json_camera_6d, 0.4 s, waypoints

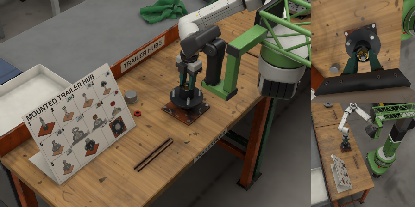R 126 -80 1776, -1 74 67, 70 48 -52, 35. Base. Camera 1280, 0 -74 -68
{"arm": {"position": [0.126, -0.080, 1.776], "rotation": [0.712, -0.471, 0.521, 0.702, 0.483, -0.523], "gripper": 0.035}, "base": [0.000, 0.000, 0.000]}

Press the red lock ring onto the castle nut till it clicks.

{"arm": {"position": [0.126, -0.081, 1.775], "rotation": [0.718, -0.467, 0.517, 0.696, 0.488, -0.527], "gripper": 0.046}, "base": [0.000, 0.000, 0.000]}
